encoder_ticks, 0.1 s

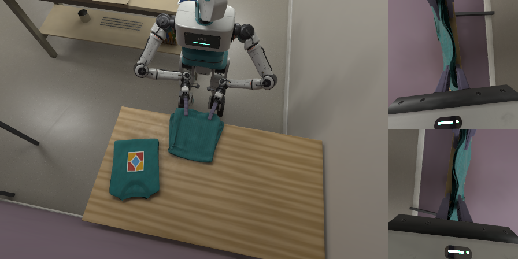R joints 59 26 -122 116 -34 -92 25, 458 -47 6, 96 19 -23, 23 0 97, 20. L joints 58 40 -123 120 -44 -83 28, 462 110 5, 95 -22 -20, -21 0 -98, 18. Torso joints 322. Base. Camera 1128 121 1384, -38 -7 -92, -17 99 0
2714,2339,664,3372,1659,996,2335,20,2706,2500,653,3410,1547,1101,2369,18,322,0,0,2048

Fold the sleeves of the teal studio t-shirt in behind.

2713,2339,664,3374,1658,995,2334,14,2705,2501,653,3414,1546,1099,2366,12,322,0,0,2048
